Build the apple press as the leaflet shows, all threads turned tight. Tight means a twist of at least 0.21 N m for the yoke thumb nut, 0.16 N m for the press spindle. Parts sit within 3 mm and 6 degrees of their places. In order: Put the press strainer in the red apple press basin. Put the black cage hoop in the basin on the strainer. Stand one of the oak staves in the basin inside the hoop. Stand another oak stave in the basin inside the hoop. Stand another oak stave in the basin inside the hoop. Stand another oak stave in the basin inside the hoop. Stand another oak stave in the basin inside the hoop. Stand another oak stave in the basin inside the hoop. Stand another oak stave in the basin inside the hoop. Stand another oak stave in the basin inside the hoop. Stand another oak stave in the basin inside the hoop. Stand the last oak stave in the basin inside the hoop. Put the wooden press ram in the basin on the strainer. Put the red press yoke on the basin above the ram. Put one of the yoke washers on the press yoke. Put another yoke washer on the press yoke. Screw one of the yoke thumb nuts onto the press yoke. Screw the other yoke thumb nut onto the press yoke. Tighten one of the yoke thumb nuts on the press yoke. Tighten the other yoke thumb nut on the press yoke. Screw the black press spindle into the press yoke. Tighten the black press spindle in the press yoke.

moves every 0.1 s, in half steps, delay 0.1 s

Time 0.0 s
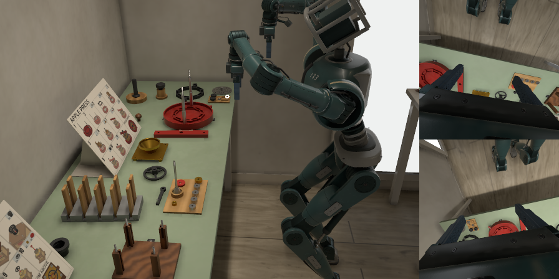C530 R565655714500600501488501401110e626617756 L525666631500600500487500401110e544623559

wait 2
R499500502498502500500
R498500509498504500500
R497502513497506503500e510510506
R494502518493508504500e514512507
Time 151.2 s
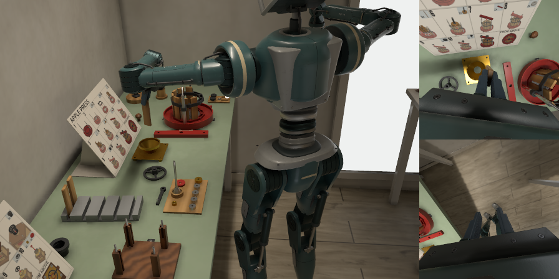C530 R617660709500600500597500477034e675609663 L427684651472595515546499589009e436622568

L531494509500510500500
L563488519500522500500
L589482531500536500500
L603480539500546500500
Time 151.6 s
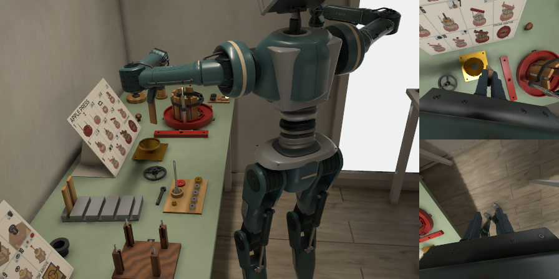C530 R617660709500600500597500477034e675609662 L436683653474595518555499583009e436622569

L612478546500554500500
L612478552500560500500e507496552
L606476559500564500500e512492564
L597478566500564500500e517496570
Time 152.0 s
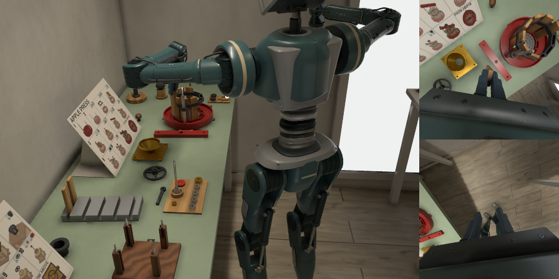C530 R617660709500600500597500477034e675609662 L459678664483595527584500554009e437622578

L588478576500564500500e521494575
L577476585501564498500e529496579
L556476598500564500500e536494584
L540478610500562500500
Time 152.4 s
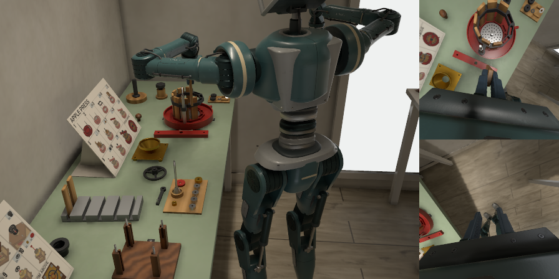C530 R617660709500600500597500477034e675609662 L477673681498595531600499509009e442621594

L528484617500560500500
L522490617502554499500
L517516599502544501500
L512540572502532501500
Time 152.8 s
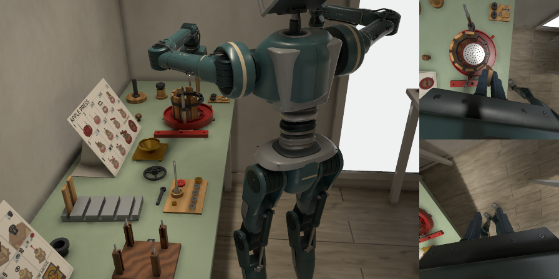C530 R617660709500600500597500477034e675610662 L483670705511595529595499467009e454620614

L505552539502516501500
L498550514
L496532501
hold
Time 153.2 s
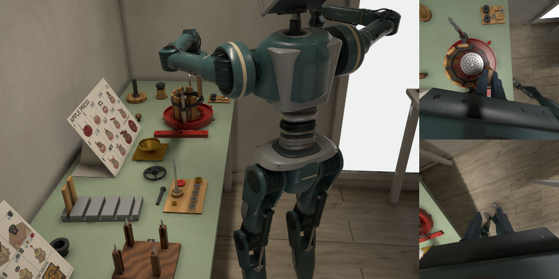C530 R617660709500600500597500477034e675610662 L485680712514595528590499457009e463625623

L499502498
hold
hold
hold
L500504500
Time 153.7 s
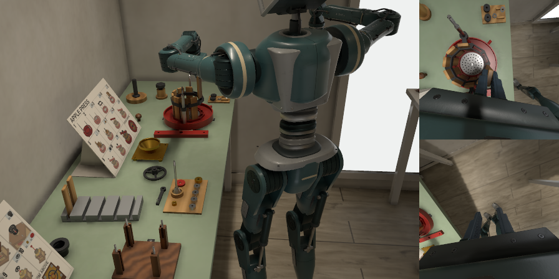C530 R617660709500600500597500477034e675610662 L484681712514595529591499458009e462626622

L498508499
L499510498
L499510498498500501500
L501510498
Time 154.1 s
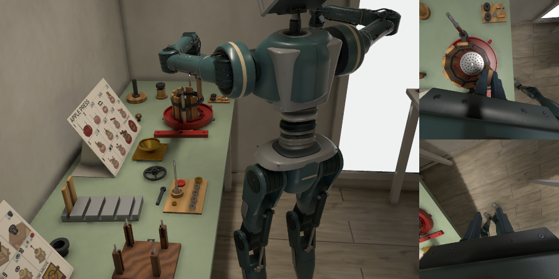C530 R617660709500600500597500477034e675610662 L484683712514595528591499458009e462627622

L500510500500500500500
L500510500
L500510500
L500508500
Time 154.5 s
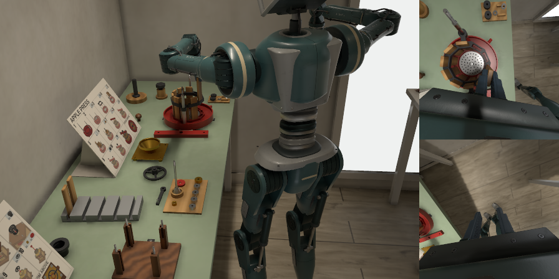C530 R617660709500600500597500477034e675610662 L484685712514595528591499458009e463627622

hold
hold
hold
L500520500
L500542500
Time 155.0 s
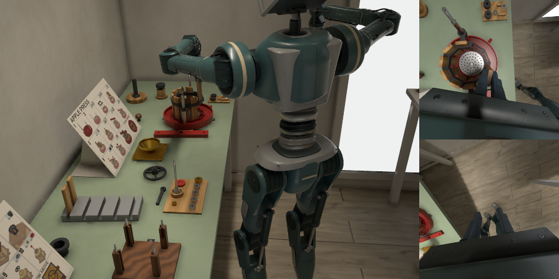C530 R617660709500600500597500477034e675610662 L484685712514595528591499458009e463628622

L501554498
L501552498
L499550498
L498548499
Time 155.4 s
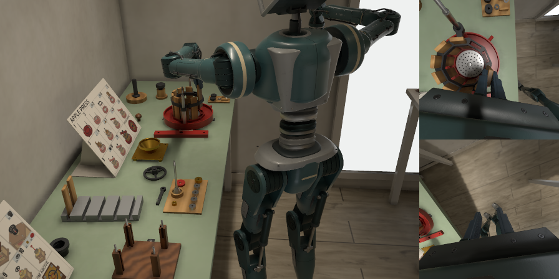C530 R617660709500600500597500477034e675610662 L484697712514595528591500458009e465634622

L500540500
L500530500
L500520500
L500516500500498500500
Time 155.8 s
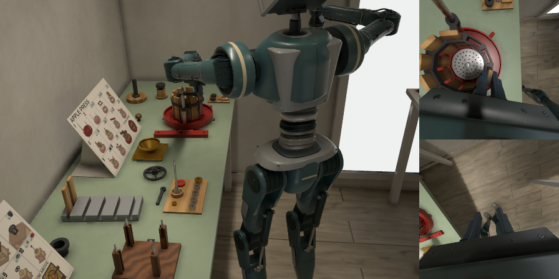C530 R617660709500600500597500477034e675610662 L484704711514595528591499458009e466637623

L500516500
L500514500
hold
L500502500
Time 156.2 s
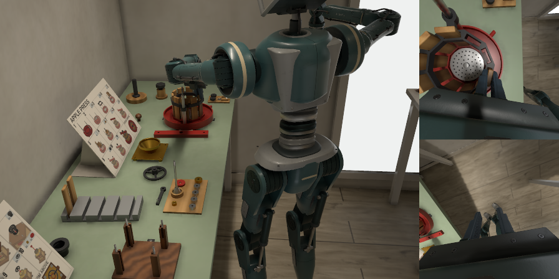C530 R617660709500600500597500477034e675610662 L484708712514595528591499458009e467639623

hold
hold
L500500500500500500525
hold
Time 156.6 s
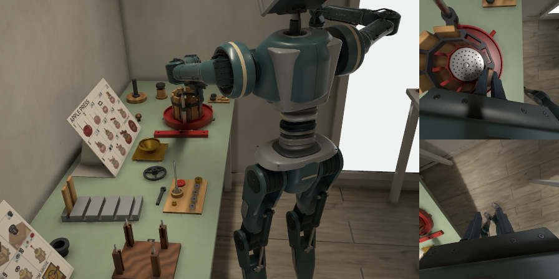C530 R617660709500600500597500477034e675610662 L484708712513595528591499458009e468639623

hold
hold
L500500500
hold
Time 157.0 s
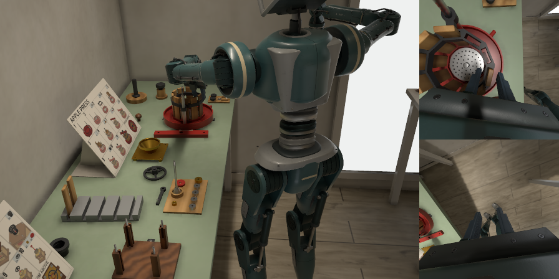C530 R617660709500600500597500477034e675610662 L484708712513595528591499458034e467639623

L500484500
L500454500
L495422494498500501500
L489400482495498503500
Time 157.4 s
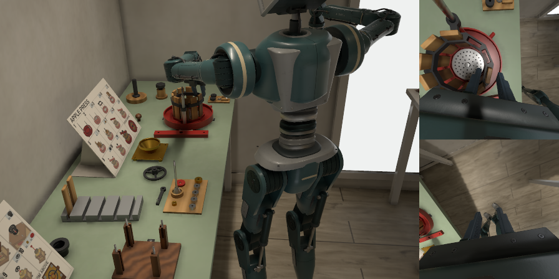C530 R617660709500600500597500477034e675610662 L484699711513595528591500458034e465634622

L475396463493496504500
L459408440491494503500
L445430419489494503500
L434452405486494504500
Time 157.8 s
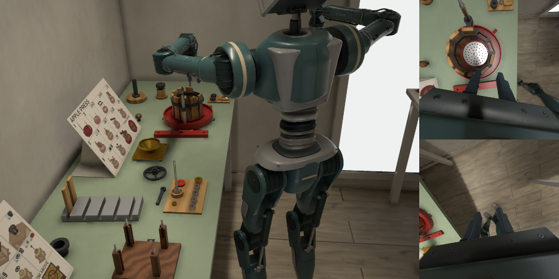C530 R617660709500600500597500477034e675610662 L478681702510597523592500461034e457626617

L430470400486494504500
L427484395486494504500
L426496392486492504500
L426504392484492504500
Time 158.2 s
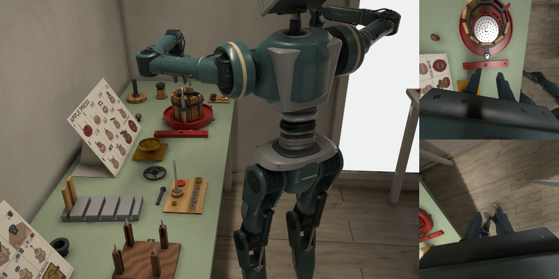C530 R617660709500600500597500477034e675610662 L463675680505599515594500466034e445621601

L428508393484492504500e470488420
L427512395484492504500
L427512395484492504500
L428514393482492503500
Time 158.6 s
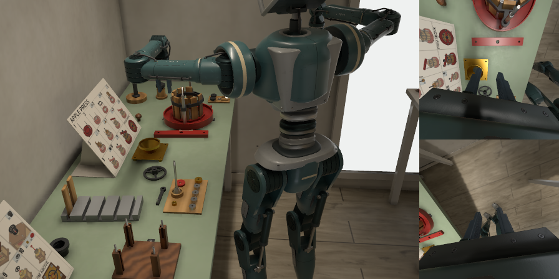C530 R617660709500600500597500477034e675609662 L447676658502600505596500472034e438619583

L428514393482494505500
L427514395482492505500
L429512395484492504500
L427512395484492504500
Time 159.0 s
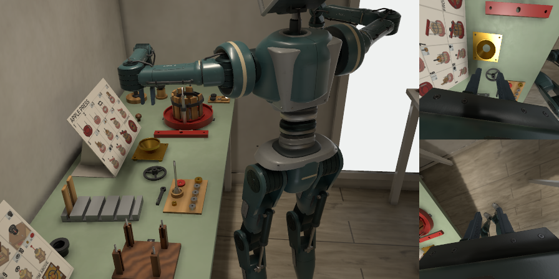C530 R617660709500600500597500477034e675610662 L431679635499600492597499477034e436619566

L428512393482492503500
L429512395482492503500
L429510395484492504500
L429510395484492504500
